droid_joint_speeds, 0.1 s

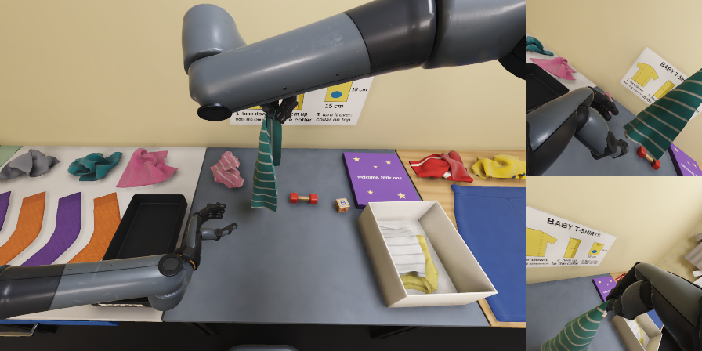R joints 116 39 -95 107 82 -104 141, 563 -21 456, 17 -9 -98, 57 -80 18, 0, tips 17 43 123, 24 52 125, 6 50 125, -13 48 121. L joints 27 70 -76 132 137 56 4, 457 105 184, 54 -78 -31, -82 -57 1, 51, tips 17 -13 124, 27 -80 125, 6 -80 124, -16 -80 121. Torso joints 765. Base. Head 0 49. Camera 128 0 738, 66 0 -75, 0 -100 0

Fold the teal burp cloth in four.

[0.27, -0.23, -0.23, -0.41, 0.52, 0.05, 0.17, 1.00, 0.000, 0.000, 0.000, 0.000, 0.000, 0.000, 0.000, 0.000, 0.000, 0.000, 0.000, 0.000, -0.31, -0.24, 0.22, 0.02, -0.03, 0.29, -0.20, 0.47, 0.000, 0.000, 0.000, 0.000, 0.000, 0.000, 0.000, 0.000, 0.000, 0.000, 0.000, 0.000, -0.007, 0.000, 0.000, 0.00, 0.00, 0.00]
